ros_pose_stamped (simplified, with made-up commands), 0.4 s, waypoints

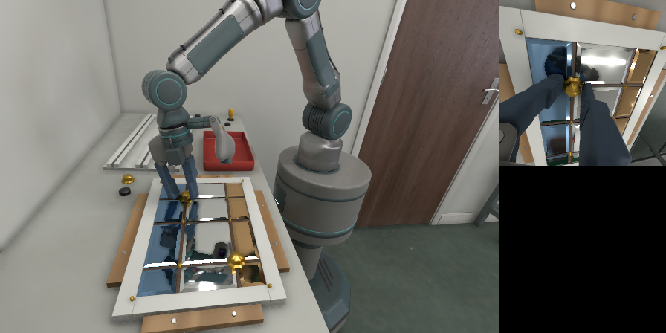R 475 271 36, -19 4 -98, -96 19 20, 33. Base. Camera 440 808 405, -17 -86 -48, -99 15 8
pose: {position: {x: 0.4752, y: 0.2715, z: 0.0356}, orientation: {x: 0.630, y: -0.770, z: -0.078, w: 0.060}}
gripper: {position: 0.0331}
base: {forward: 0.0000, left: 0.0000, turn_left: 0.000}

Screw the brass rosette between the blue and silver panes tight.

pose: {position: {x: 0.4793, y: 0.2596, z: 0.0348}, orientation: {x: 0.912, y: -0.398, z: -0.039, w: 0.090}}
base: {forward: 0.0011, left: 0.0005, turn_left: 0.000}
